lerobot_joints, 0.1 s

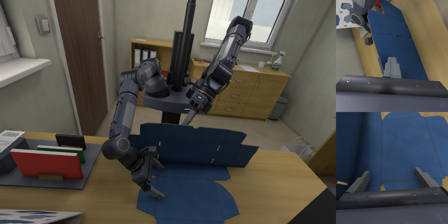R joints 7 82 -1 28 27 76 75, 684 -100 19, -1 71 -71, 100 0 -1, 109. L joints -28 39 -10 85 15 31 61, 589 -33 220, 40 -48 -79, -69 41 -60, 0. Torso joints 485. Base. Camera 1058 -145 560, -85 8 -53, 2 99 12
{"right_j1.pos": 7.0, "right_j2.pos": 81.6, "right_j3.pos": -1.3, "right_j4.pos": 27.7, "right_j5.pos": 27.0, "right_j6.pos": 76.0, "right_j7.pos": 74.9, "right_grip.pos": 99, "left_j1.pos": -27.7, "left_j2.pos": 39.2, "left_j3.pos": -10.2, "left_j4.pos": 85.3, "left_j5.pos": 15.0, "left_j6.pos": 30.8, "left_j7.pos": 61.3, "left_grip.pos": 0, "t1.pos": 484.7, "forward.pos": 0.0, "left.pos": 0.0, "turn_left.pos": 0.0}

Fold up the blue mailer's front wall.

{"right_j1.pos": 6.9, "right_j2.pos": 81.6, "right_j3.pos": -1.4, "right_j4.pos": 28.6, "right_j5.pos": 26.8, "right_j6.pos": 75.0, "right_j7.pos": 74.2, "right_grip.pos": 100, "left_j1.pos": -24.4, "left_j2.pos": 45.8, "left_j3.pos": -9.4, "left_j4.pos": 74.6, "left_j5.pos": 15.6, "left_j6.pos": 34.5, "left_j7.pos": 59.7, "left_grip.pos": 0, "t1.pos": 484.4, "forward.pos": 0.0, "left.pos": 0.0, "turn_left.pos": 0.0}
